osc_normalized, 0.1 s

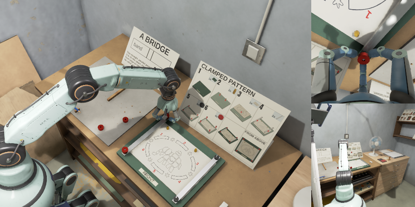R 566 -240 43, -1 0 -100, -11 99 0, 30, tips 0 -23 132, 20 11 133, -20 12 133. Base. Camera -45 -781 1147, 44 45 -78, 72 -70 1

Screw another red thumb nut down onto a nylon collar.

[-0.003, 0.004, 0.000, 0.001, 0.001, 0.362, 0.68, 0.000, 0.025, 0.000, -0.025, -0.012, 0.000, 0.019, -0.006, 0.000, 0.000, 0.000, 0.000]
